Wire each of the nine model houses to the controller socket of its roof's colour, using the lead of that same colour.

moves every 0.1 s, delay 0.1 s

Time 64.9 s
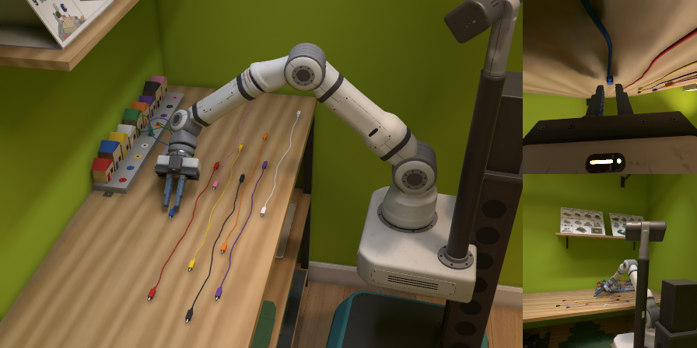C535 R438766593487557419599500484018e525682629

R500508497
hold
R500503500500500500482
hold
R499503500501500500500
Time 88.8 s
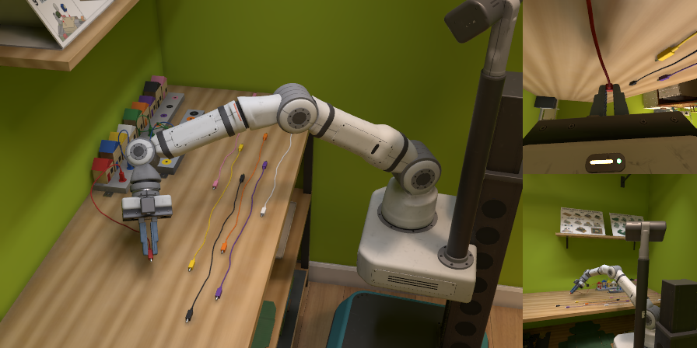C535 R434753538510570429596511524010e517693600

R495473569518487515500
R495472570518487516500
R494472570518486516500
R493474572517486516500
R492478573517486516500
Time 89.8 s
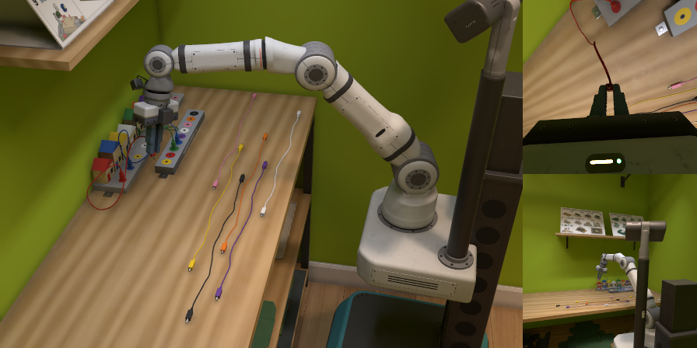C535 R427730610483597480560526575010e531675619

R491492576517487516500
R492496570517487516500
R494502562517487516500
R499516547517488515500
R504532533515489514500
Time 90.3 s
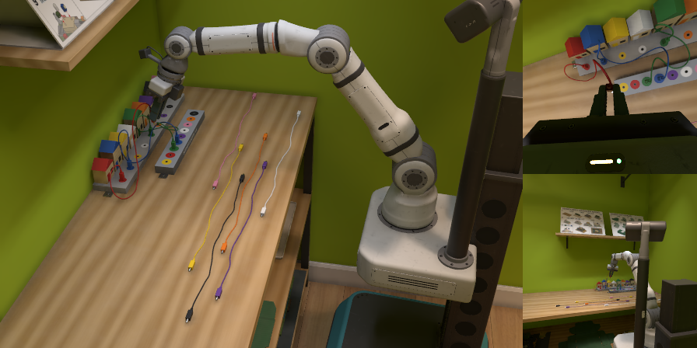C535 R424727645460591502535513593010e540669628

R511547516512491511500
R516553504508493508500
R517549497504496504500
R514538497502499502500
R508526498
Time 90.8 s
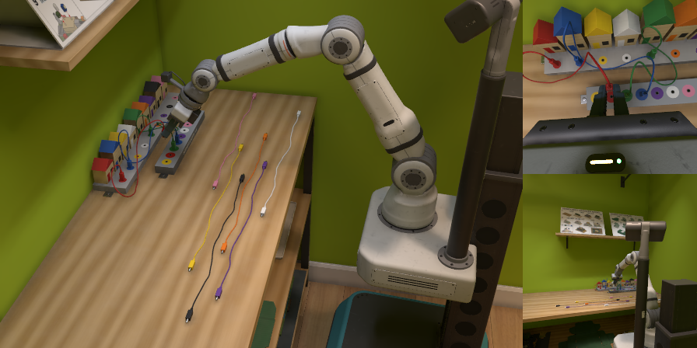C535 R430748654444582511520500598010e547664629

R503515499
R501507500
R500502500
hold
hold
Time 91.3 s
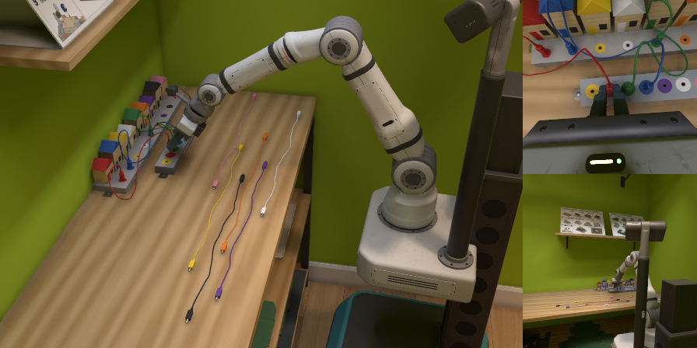C535 R432756653444582512520500598010e546665629

hold
R500502500
R500504500
R500506500
R500505500
R500506500
R500506500
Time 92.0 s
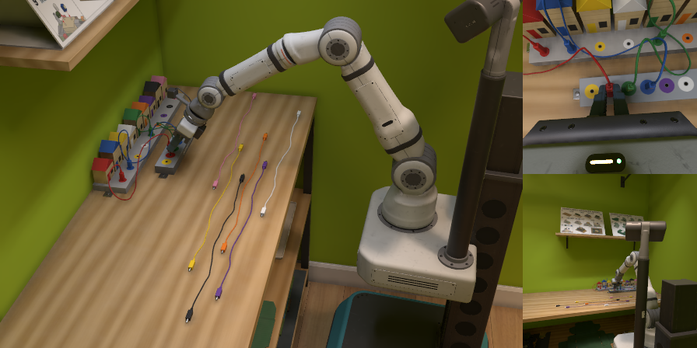C535 R432758653444582512520500598010e545665629

R500507500
R500508500
R500511500
R500513500
R500515500
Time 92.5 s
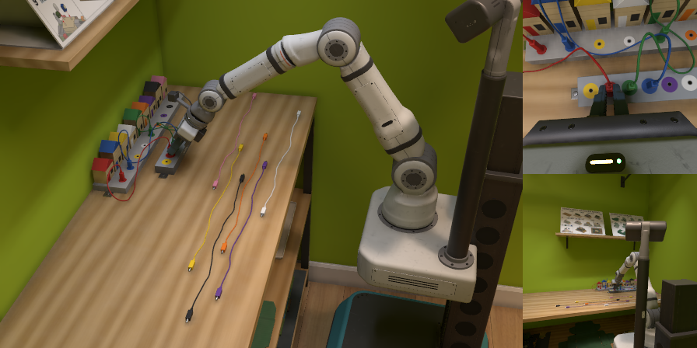C535 R432760653443581512520500598010e544666629

R500515500
R500515500
hold
hold
R500510500
R500504500
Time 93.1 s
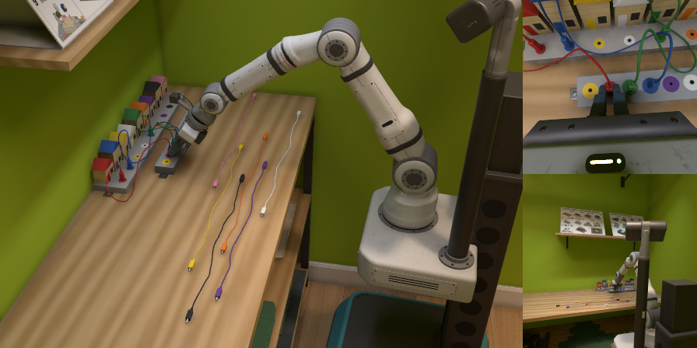C535 R432761653441580512520500598010e544666629

R500501500
R500498500
hold
hold
R500498500500500500512
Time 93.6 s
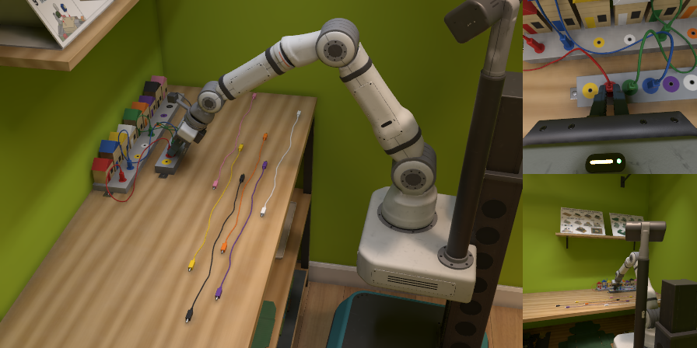C535 R432761653444582511520500598010e544666629

R500499500
hold
R501499500
R503496499
R507491498
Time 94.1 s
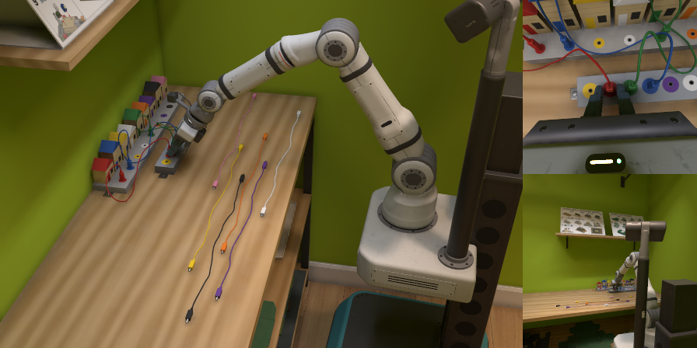C535 R432761653444582511520500598022e544666629

R515480497
R523468496
R532455495502498498500
R538451496504495494503
R539456505508489487500
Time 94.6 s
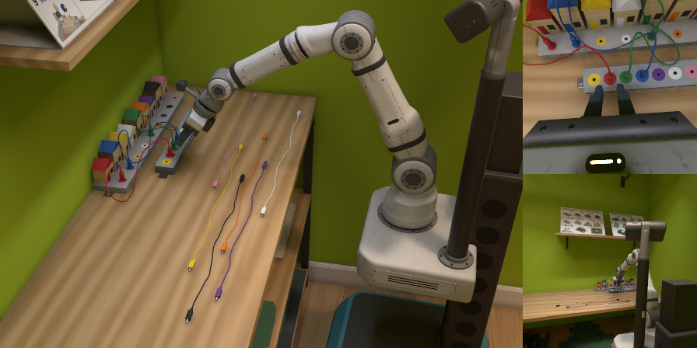C535 R440749652444582512519499598022e555659627

R539469518512484481500
R535487537516480476500
R533501553519477472500
R530511566520476470500
R529516571520475469500
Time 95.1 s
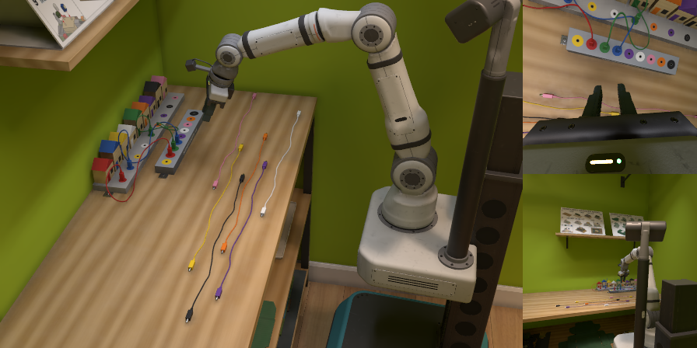C535 R459736663469593519487476596025e564656628

R529517574520475470500
R528517575521475470500
R528516575521475470500
R527515575521475470500
R526514575521475470500
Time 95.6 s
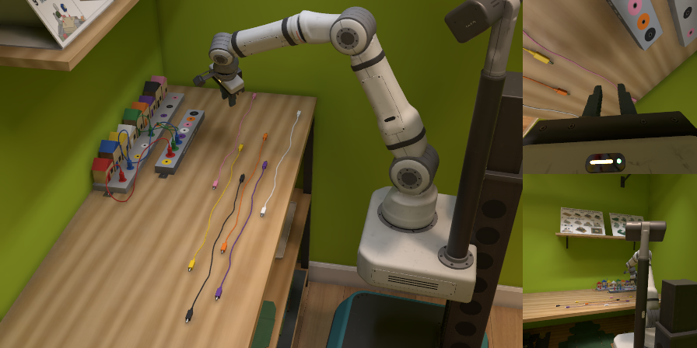C535 R473744699504589545434468568025e553662637

R525514574521476470500
R522516569519478473500
R519520560517480477500
R514524546512485483500
R509526531508491489500
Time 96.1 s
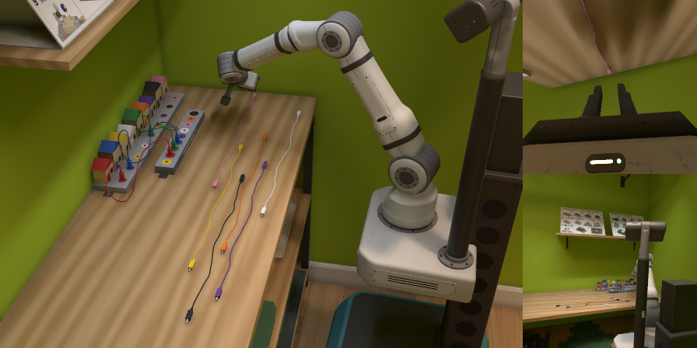C535 R485751733517565574405492529025e547669648

R504522518504496495500
R502516508502498498500
R501508502
hold
hold
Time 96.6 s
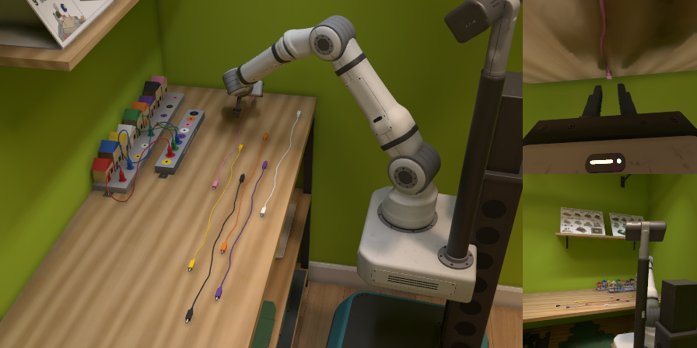C535 R488761742516557580402500520025e543674653

hold
R501502505500500500493
R502505511
R504509519
R505512522
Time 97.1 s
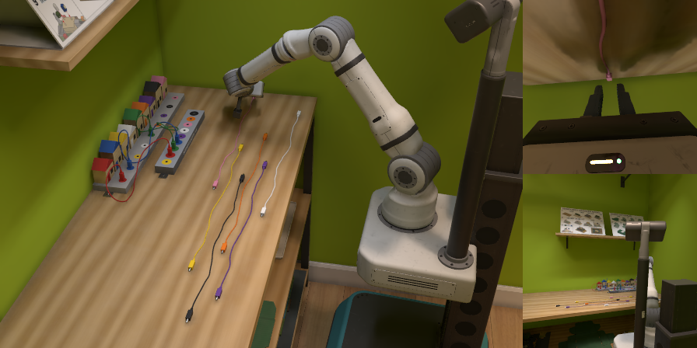C535 R489762745516558580402500520018e543674654

R504514519500499500500
R503514512
R501510505
R501507502
R500503501
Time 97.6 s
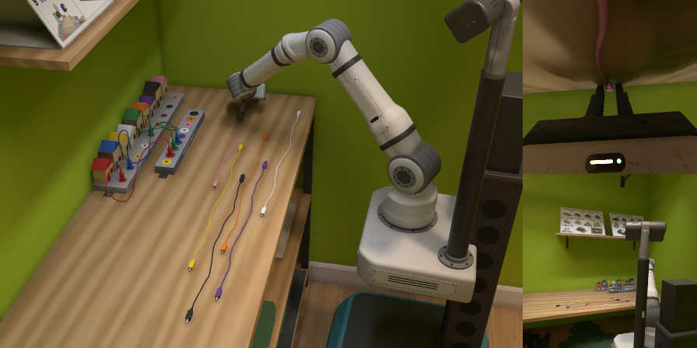C535 R490768751516558580402500519018e541678660

hold
R500503501500500500482
hold
hold
hold
hold
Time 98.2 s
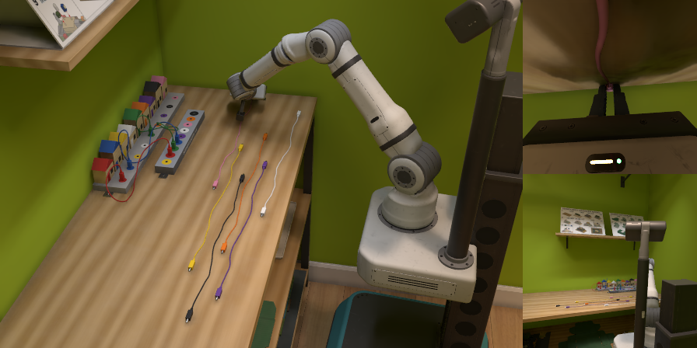C535 R490768751516557581402500519010e541679660

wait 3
R500498501
R500491500499501501500
R497478499498503504500
R494467497496507509500
R488461495492514516500
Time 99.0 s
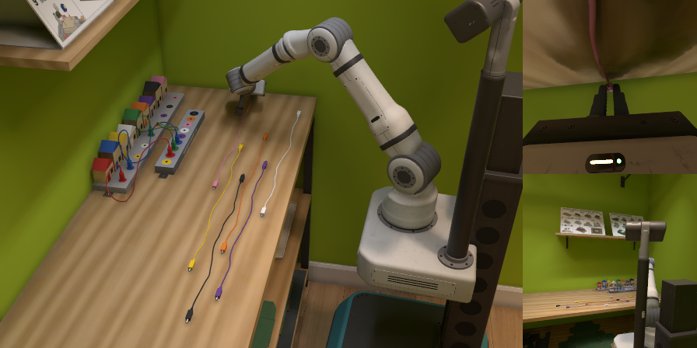C535 R489763751516559579402497522010e542677659

R483459494488520522500
R478459492485524527500
R474460491484526530500
R470461490484527532500
R466464490483528532500
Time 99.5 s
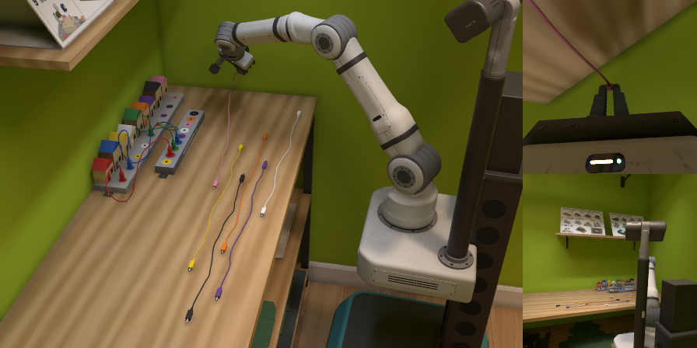C535 R479742748512580558426468560010e545675658

R461472490483528532500
R456480489484528532500
R453487488484527531500
R451491486484527531500
R450496487484527532500
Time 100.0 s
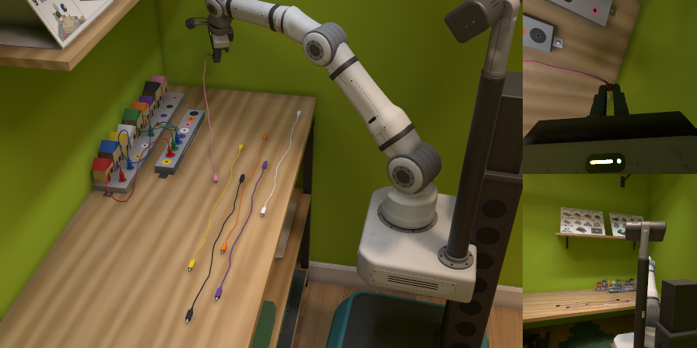C535 R458731743485593534485464592010e540683664

R450500489484528532500
R452511495485526529500
R455525502487522525500
R462542506491515518500
R470550506495510512500
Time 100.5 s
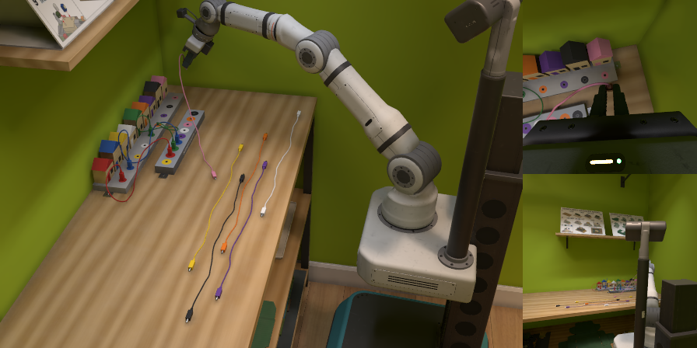C535 R434736740453585524538494592010e535689668

R478550504498505506500
R484544503
R492530502
R497517501
R500506500
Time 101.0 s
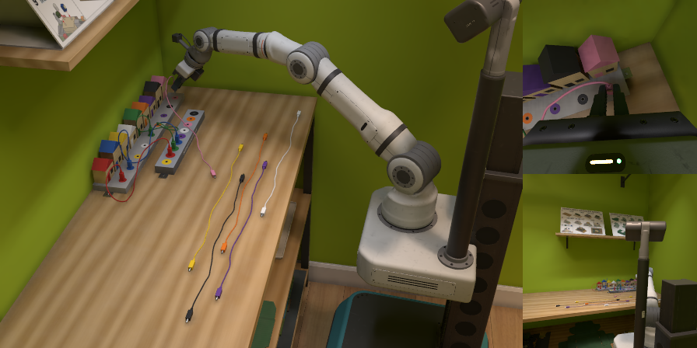C535 R426757742449582525544500590010e530699671

R500502500
hold
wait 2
R500502500
R500504500
R500506500
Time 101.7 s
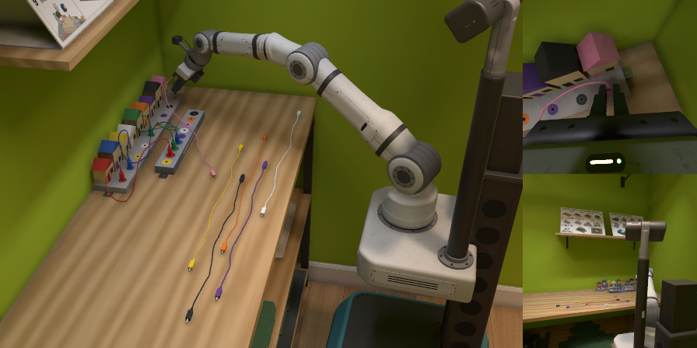C535 R425758742449582525544500590010e529700671

R501505500
R501506500
R500506500
R500507500
R500509500
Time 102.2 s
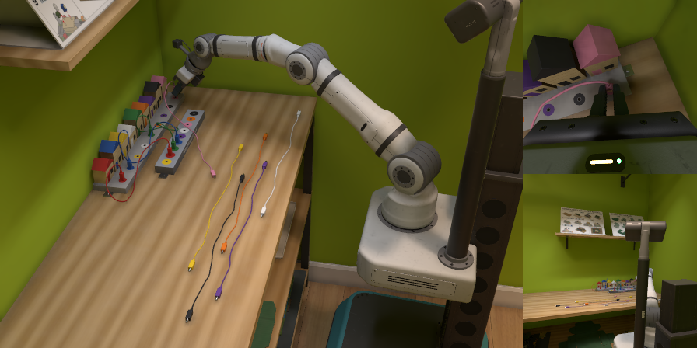C535 R425761742449582525544500590010e529700671

R500512500
R500515500
R501517500
R501520500
hold
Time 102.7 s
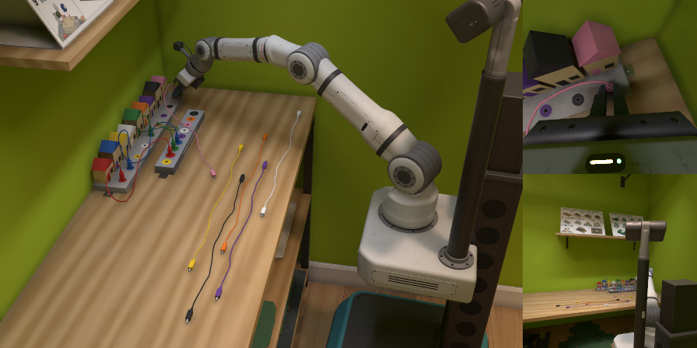C535 R425763742447580526544500590010e529700671

R501516500
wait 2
R501510500
R500505500
R500501499
R501498499
R501497499
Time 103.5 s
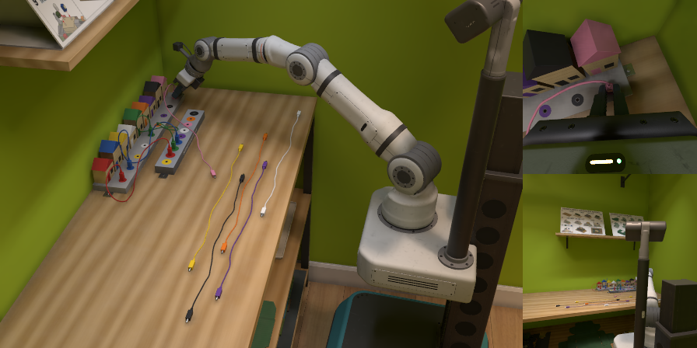C535 R425763742448582526544500590010e529700671

hold
hold
R501498499500500500512
R501499499
hold
R501498500
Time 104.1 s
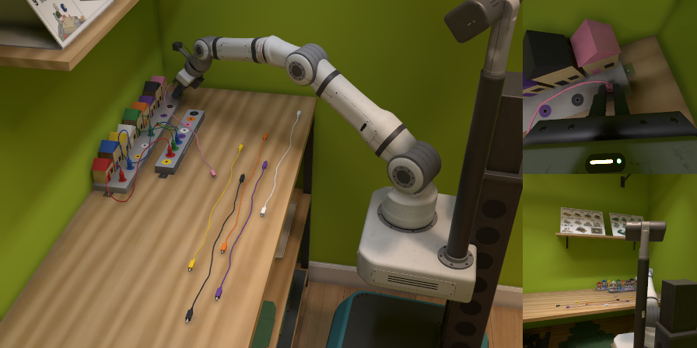C535 R425763742449582525544500590020e529700671

R503496499
R506490497
R514478493
R522465490
R531453486499500500500
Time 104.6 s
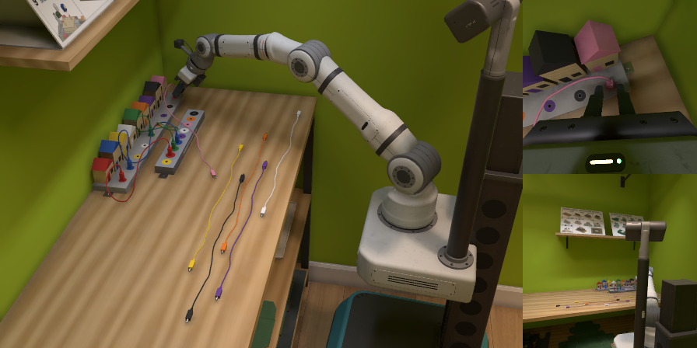C535 R428759741449582525544500590022e531696670

R535447483497501498503
R536448477493503494500
R535454470489506489500
R530468456482509484500
R525481442477512479500
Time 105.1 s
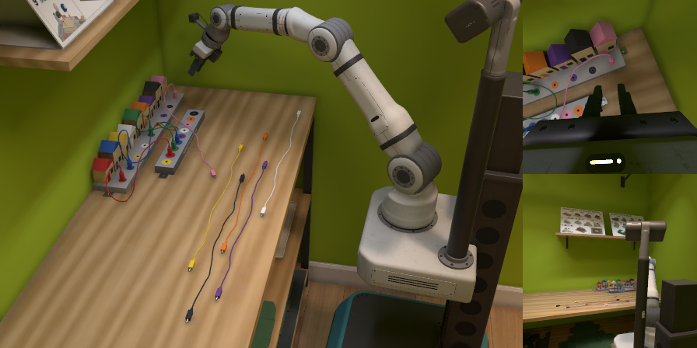C535 R444735731455587520548504588025e544677661

R519495430474513476500
R514502423473514476500
R512506420473514476500
R512506419473513476500
R511506418473513475500
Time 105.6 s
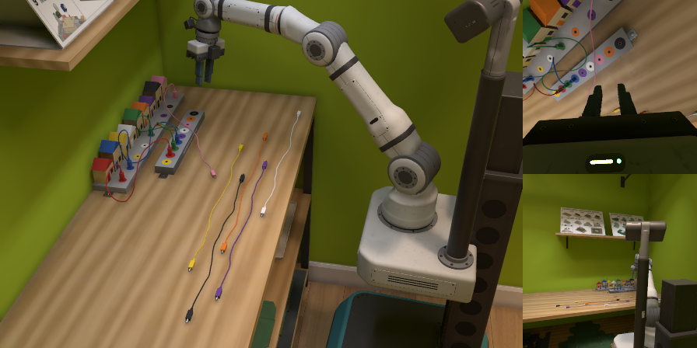C535 R453731697491599486570517570025e538679656

R511507419472513475500
R509516425472513475500
R508525434473513476500
R506538447475512478500
R505545457478511481500
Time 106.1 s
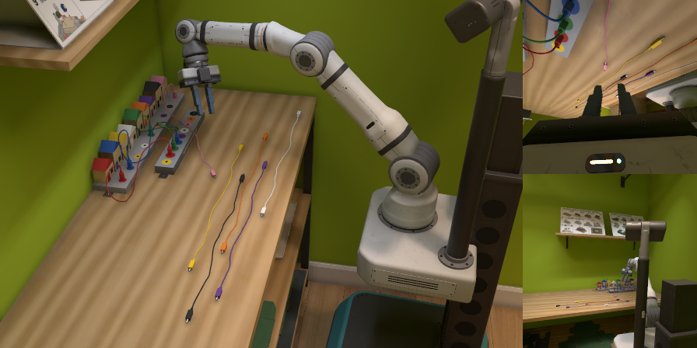C535 R458737659519579442589511544025e530684652

R504548469484508486500
R503543479490505491500
R502530488
R501518494498501499500
R500507497
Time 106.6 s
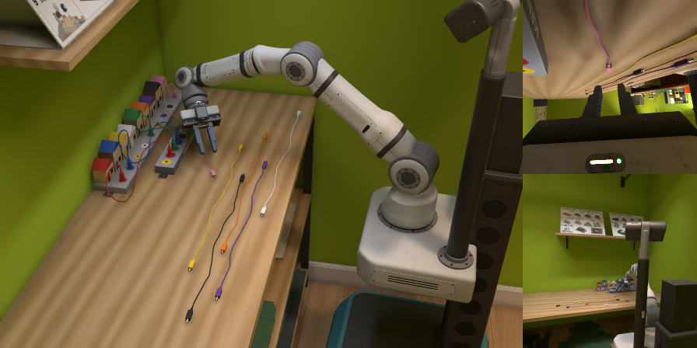C535 R460758644526558422595500532025e524691653

R500503499
hold
hold
R502503496501501500493
R504507491
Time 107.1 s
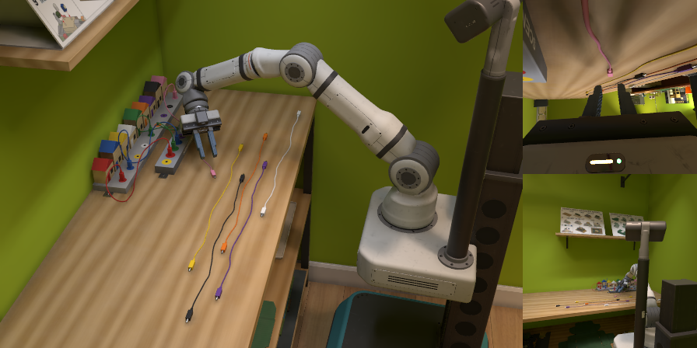C535 R460760643525557422595500531025e524691652

R507511485500502500500
R507515482500502500500
R506516484
R504515490
R502512496
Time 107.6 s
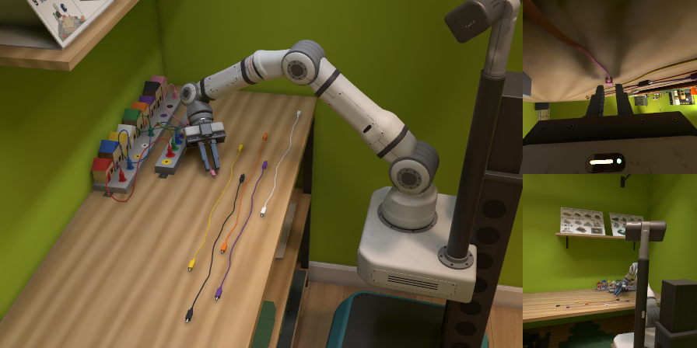C535 R463766636524558422596500529018e525689650

R501508498
hold
R500503499500501499482
hold
R500503499500500500500
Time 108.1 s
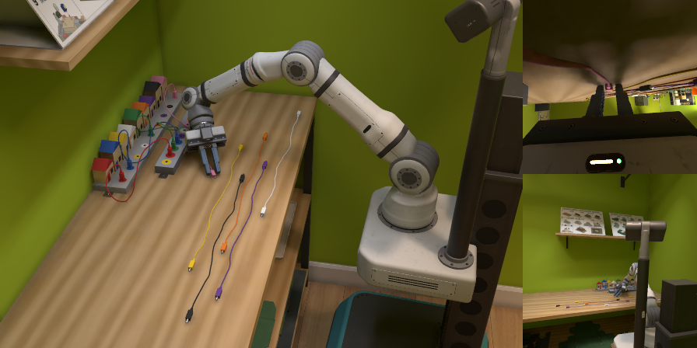C535 R463768636523557421596499528018e525689649

hold
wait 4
R499499498
R499492499501500501500
R499478503503498503500
R498464510506496506500
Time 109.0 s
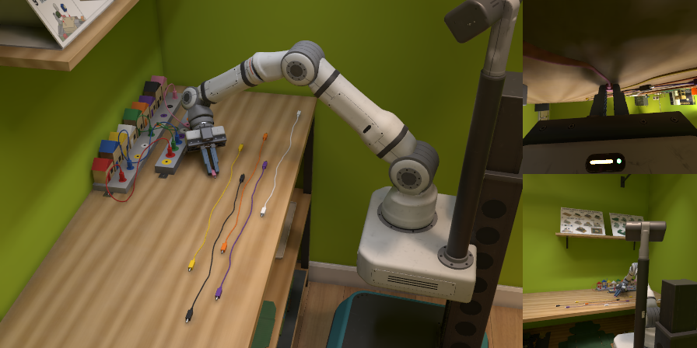C535 R463768636524558422596500529010e525689649

R494452518512491513500
R489446526517487519500
R484444534521484524500
R480448541523482526500
R475458549524481527500
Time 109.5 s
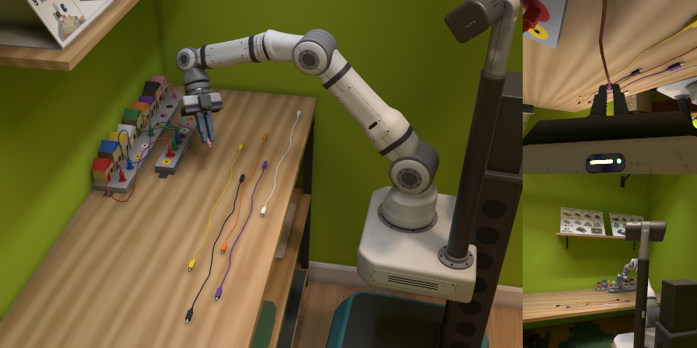C535 R459744646518579441588514546010e533679645

R471468556525481527500
R466479564525481527500
R463485568525481527500
R463492568525481528500
R466498563524481528500
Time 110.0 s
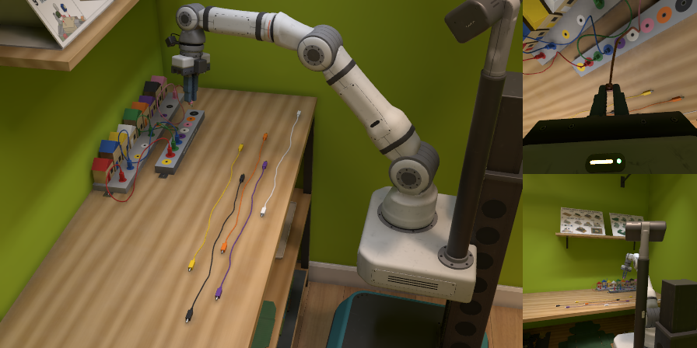C535 R444729675489598481557521579010e535677647

R476512549524482527500
R487527535522484525500
R503544517518487520500
R514554506513491514500
R517553499507495508500
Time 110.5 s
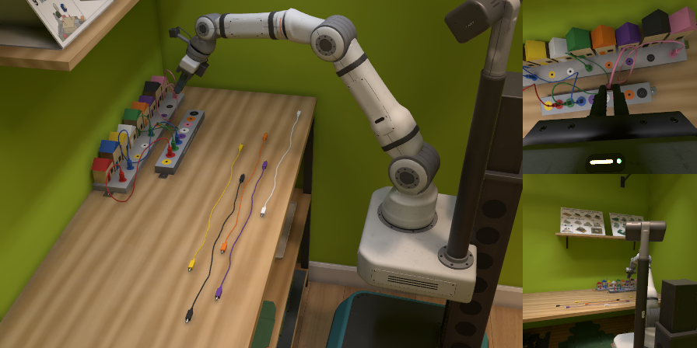C535 R435736697450586509524504597010e545670647

R515542498
R509527499
R504517499
hold
hold
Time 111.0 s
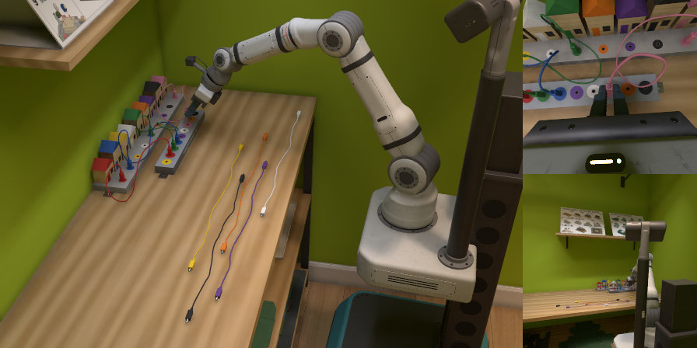C535 R440755696444582512520499598010e547668647

hold
R500500500
hold
R500501500
R499504501
R499506501
R499507501
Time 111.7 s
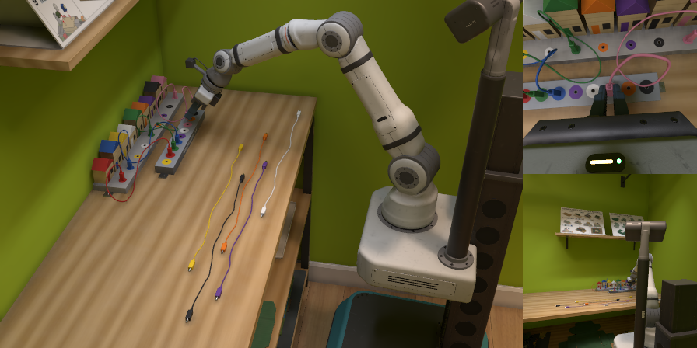C535 R440756696444582512520500598010e547669647

R500506500
R500507500
R500507500
R500508500
R501511500
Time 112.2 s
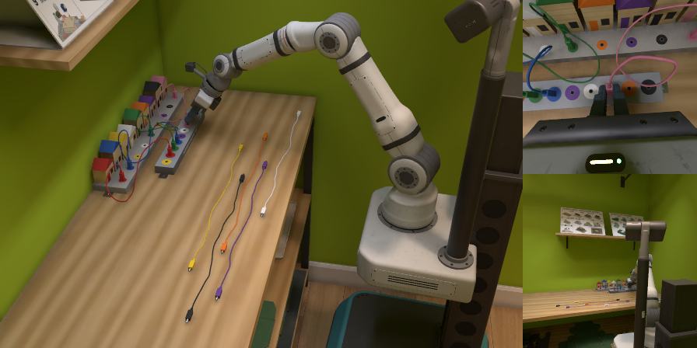C535 R440759696444582512520499598010e546670648

R500514500
R500517500
R499518500
R499519500
R500515500
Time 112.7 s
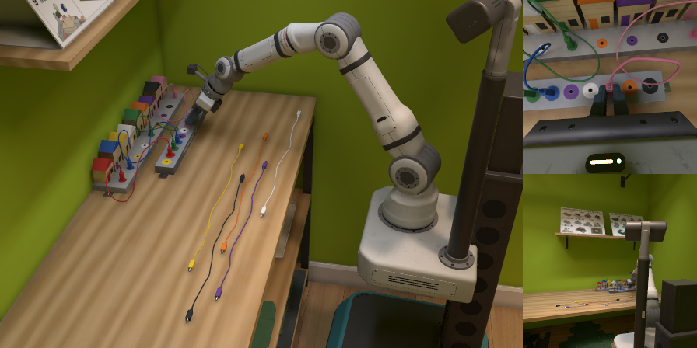C535 R440761696442581512520499598010e545670648

hold
hold
R500510500
R500505500
R500501500
R500499500
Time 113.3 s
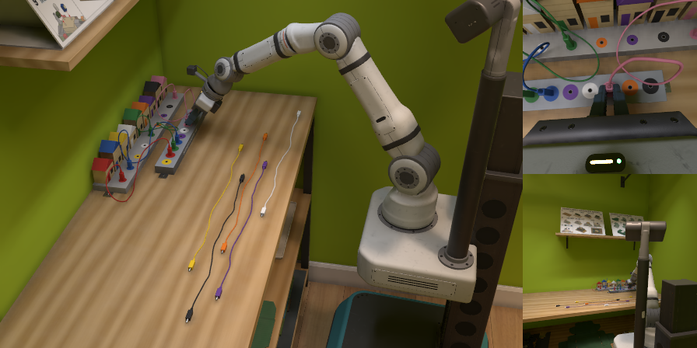C535 R440761696443581512520499598010e545670648

R500498500
hold
hold
R500499500500500500512
R500500500
hold
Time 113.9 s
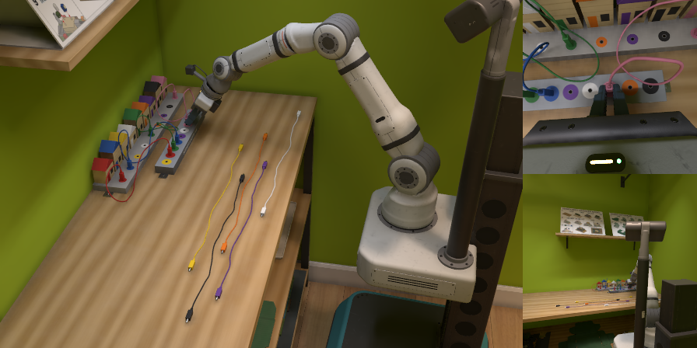C535 R440761696444582512520499598010e545670648

R501499500
R503496499
R507490499
R514480497
R521470496
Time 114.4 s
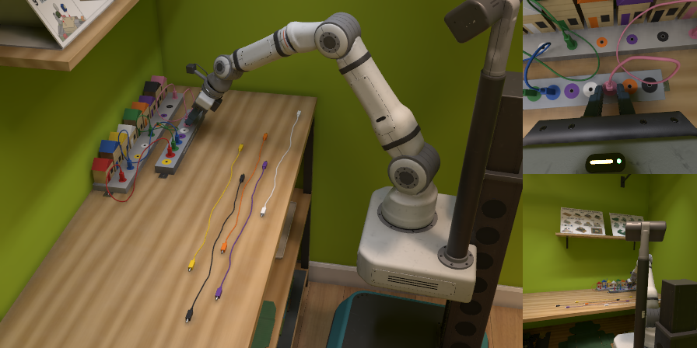C535 R441760696444582512520499598022e546669647

R529459494502498498500
R534454493504495495503
R534457493508490489500
R532466492511486483500
R527480489516481476500
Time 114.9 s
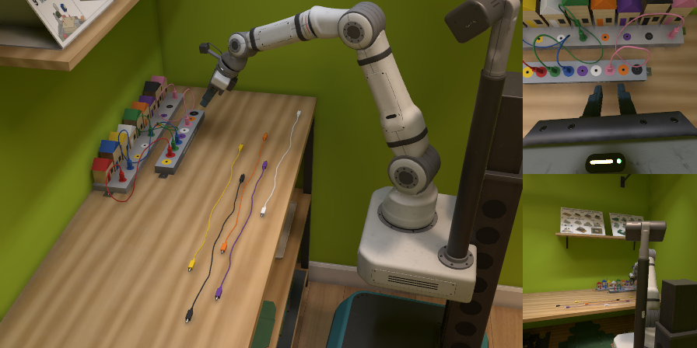C535 R455740693449585513513493599025e561659640

R524493484519477471500
R520505478520475469500
R518514474520475469500
R517517472521475469500
R516518471521475470500
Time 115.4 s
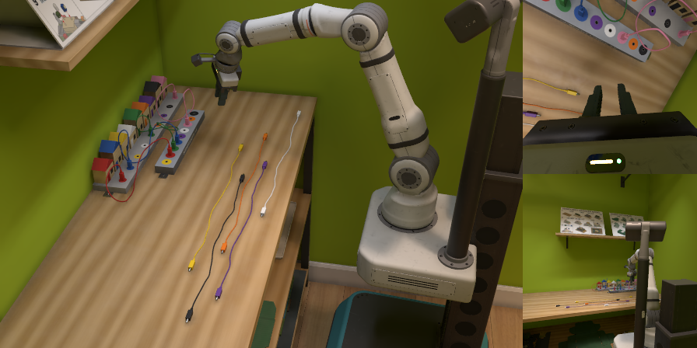C535 R467738684485595528466469589025e560658633

R515517471520475470500
R515516471520475470500
R514515472520475470500
R513515473519476471500
R512518476517479474500
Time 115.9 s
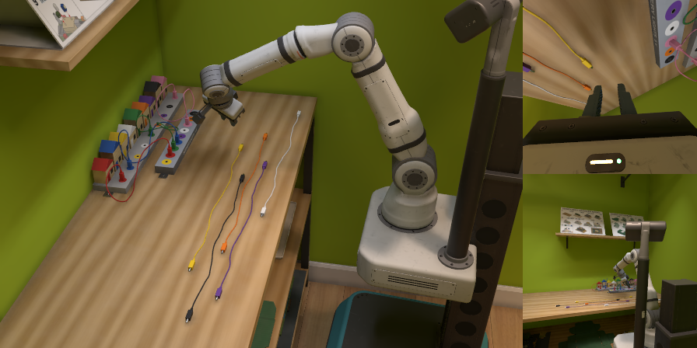C535 R474746669512579559417475550025e552661624

R509521481515482478500
R507524489511487484500
R504525496507492490500
R503521501503496495500
R501515502
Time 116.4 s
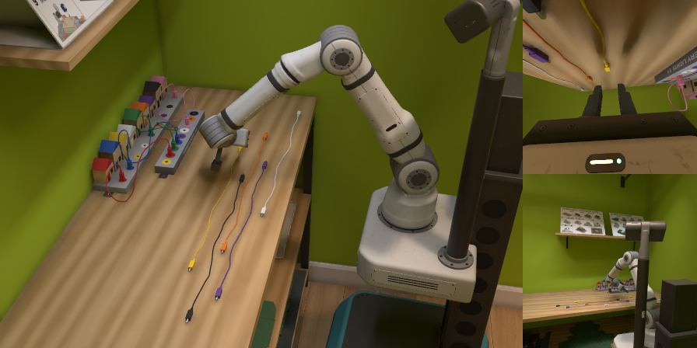C535 R478757661517558580402499521025e543666616

R501507502
R500503501
hold
hold
R501502505500500500493
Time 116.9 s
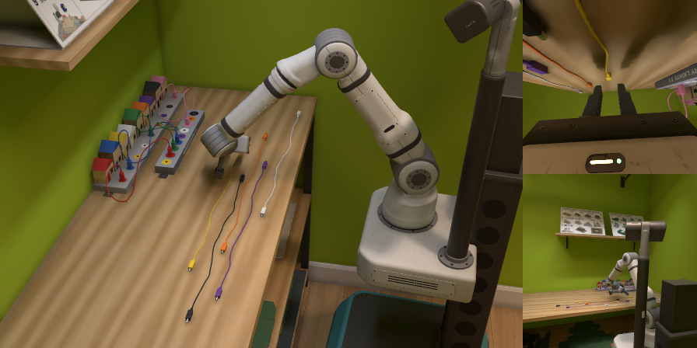C535 R479761662516557580402500520025e541667616

R503505511
R505509518
R506512521500500501500
R504514518
R502513512
